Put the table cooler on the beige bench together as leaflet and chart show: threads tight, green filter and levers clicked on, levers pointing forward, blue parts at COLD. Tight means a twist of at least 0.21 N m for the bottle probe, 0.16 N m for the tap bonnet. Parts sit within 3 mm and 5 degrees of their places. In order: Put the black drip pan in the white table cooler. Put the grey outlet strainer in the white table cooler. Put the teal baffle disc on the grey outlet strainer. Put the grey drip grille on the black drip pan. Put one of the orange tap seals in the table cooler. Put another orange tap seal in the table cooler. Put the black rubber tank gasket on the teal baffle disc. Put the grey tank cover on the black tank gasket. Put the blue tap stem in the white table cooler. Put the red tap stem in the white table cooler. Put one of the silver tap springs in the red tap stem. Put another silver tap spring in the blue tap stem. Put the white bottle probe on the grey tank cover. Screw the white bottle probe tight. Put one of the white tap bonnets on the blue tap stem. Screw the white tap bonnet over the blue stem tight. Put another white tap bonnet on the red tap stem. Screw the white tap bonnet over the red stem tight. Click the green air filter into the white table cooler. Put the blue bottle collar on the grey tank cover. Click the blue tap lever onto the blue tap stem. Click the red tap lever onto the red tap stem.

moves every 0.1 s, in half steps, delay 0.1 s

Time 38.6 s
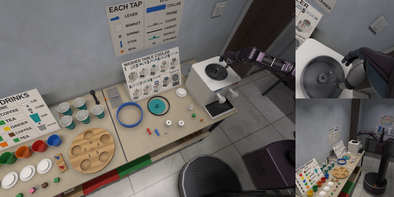C558 R622675421499600508485492599046t512510604i520568605m506569605r491534555l482533550e685641359

hold
B500503502
B499512508
B497525516
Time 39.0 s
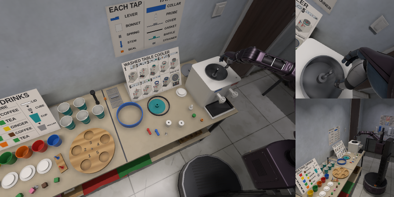C558 R622676421498600508485492599046t512510604i520568605m506569605r491534555l482533550e684641359

R491498496501500498500 B495537523
R489498494 B493547529
B492555535
B491560538
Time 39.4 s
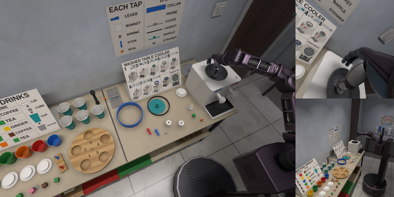C558 R597676415498600508479491597046t512510604i520568605m506569605r491534555l482533550e663641357

B491561538
B491560538
B491555536
B492548531
